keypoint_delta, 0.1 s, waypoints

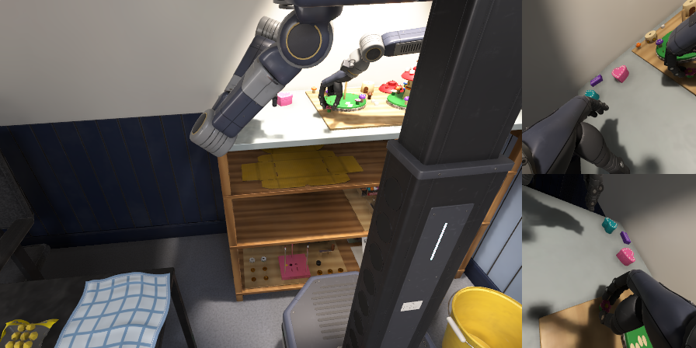R 235 393 1022, 1 100 0, -74 0 67, 17, tips 16 31 124, 24 63 125, 7 63 125, -10 40 60, -21 40 54. L 25 328 948, 0 100 0, 11 0 -99, 96, tips 15 12 123, 21 -106 124, 4 -106 125, -13 -107 122, -28 -104 102. Base. Camera 1303, -2 55 83, 100 3 0

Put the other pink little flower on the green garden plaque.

R508488569490500510511500490t501509497i499496500m499495499r500501498l500501498 L500501501 B500500500
